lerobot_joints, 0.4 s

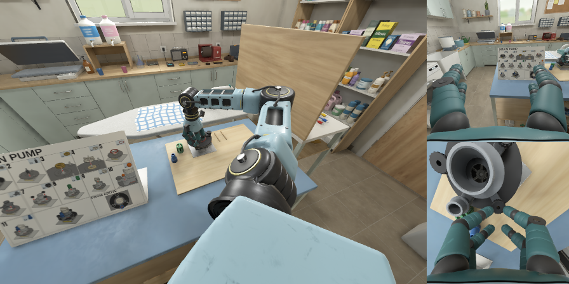R joints 49 95 -56 101 -88 83 10, 383 -508 960, 0 0 -100, -100 7 0, 15, tips 18 -14 131, 19 16 132, -19 14 131, -19 -14 131. L joints -7 28 63 131 109 -84 55, 369 362 1201, 78 -63 -7, -63 -77 -6, 112, tips 19 66 131, 19 -66 131, -19 -66 131, -19 66 131. Torso joints 715. Base. Head -65 42. Camera 86 -76 1422, 31 -67 -67, -91 -42 0
{"right_j1.pos": 49.1, "right_j2.pos": 95.4, "right_j3.pos": -55.8, "right_j4.pos": 100.6, "right_j5.pos": -88.0, "right_j6.pos": 82.8, "right_j7.pos": 10.4, "right_grip.pos": 13, "right_thumb_x.pos": 18.5, "right_thumb_y.pos": -14.4, "right_thumb_z.pos": 131.2, "right_index_x.pos": 18.6, "right_index_y.pos": 16.3, "right_index_z.pos": 132.2, "right_middle_x.pos": -18.6, "right_middle_y.pos": 13.9, "right_middle_z.pos": 131.1, "right_ring_x.pos": -18.6, "right_ring_y.pos": -13.6, "right_ring_z.pos": 131.1, "left_j1.pos": -7.0, "left_j2.pos": 27.6, "left_j3.pos": 63.4, "left_j4.pos": 130.8, "left_j5.pos": 109.2, "left_j6.pos": -84.3, "left_j7.pos": 55.5, "left_grip.pos": 100, "left_thumb_x.pos": 18.6, "left_thumb_y.pos": 66.1, "left_thumb_z.pos": 131.0, "left_index_x.pos": 18.6, "left_index_y.pos": -66.1, "left_index_z.pos": 131.0, "left_middle_x.pos": -18.6, "left_middle_y.pos": -66.1, "left_middle_z.pos": 131.0, "left_ring_x.pos": -18.6, "left_ring_y.pos": 66.2, "left_ring_z.pos": 131.0, "t1.pos": 715.1, "forward.pos": 0.0, "left.pos": 0.0, "turn_left.pos": 0.0, "pan.pos": -65.4, "tilt.pos": 42.2}

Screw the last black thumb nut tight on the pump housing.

{"right_j1.pos": 47.4, "right_j2.pos": 99.8, "right_j3.pos": -56.5, "right_j4.pos": 102.4, "right_j5.pos": -85.4, "right_j6.pos": 79.8, "right_j7.pos": -54.2, "right_grip.pos": 11, "right_thumb_x.pos": 18.5, "right_thumb_y.pos": -14.5, "right_thumb_z.pos": 130.6, "right_index_x.pos": 18.6, "right_index_y.pos": 14.5, "right_index_z.pos": 131.5, "right_middle_x.pos": -18.6, "right_middle_y.pos": 14.2, "right_middle_z.pos": 131.2, "right_ring_x.pos": -18.6, "right_ring_y.pos": -13.9, "right_ring_z.pos": 131.2, "left_j1.pos": -7.0, "left_j2.pos": 27.6, "left_j3.pos": 63.3, "left_j4.pos": 130.8, "left_j5.pos": 109.1, "left_j6.pos": -84.2, "left_j7.pos": 55.4, "left_grip.pos": 100, "left_thumb_x.pos": 18.6, "left_thumb_y.pos": 66.1, "left_thumb_z.pos": 131.0, "left_index_x.pos": 18.6, "left_index_y.pos": -66.2, "left_index_z.pos": 131.0, "left_middle_x.pos": -18.6, "left_middle_y.pos": -66.2, "left_middle_z.pos": 131.0, "left_ring_x.pos": -18.6, "left_ring_y.pos": 66.2, "left_ring_z.pos": 131.0, "t1.pos": 715.2, "forward.pos": -0.1, "left.pos": 0.0, "turn_left.pos": 0.0, "pan.pos": -65.4, "tilt.pos": 42.2}
